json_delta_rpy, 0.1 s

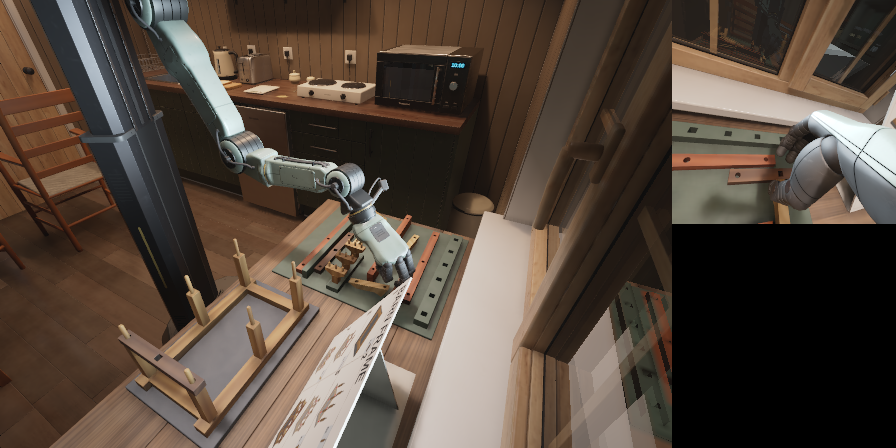R 664 -377 37, 16 10 -98, 54 -84 0, 39, tips 19 27 148, 31 85 150, 8 85 150, -14 48 80. Base. Camera 533 -960 594, -1 82 -57, 100 1 -2

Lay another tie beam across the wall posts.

{"arm": {"position": {"x": -0.8, "y": -4.6, "z": 3.8}, "rotation": {"roll": -0.8, "pitch": 1.2, "yaw": 3.4}, "grip": 0.35}}
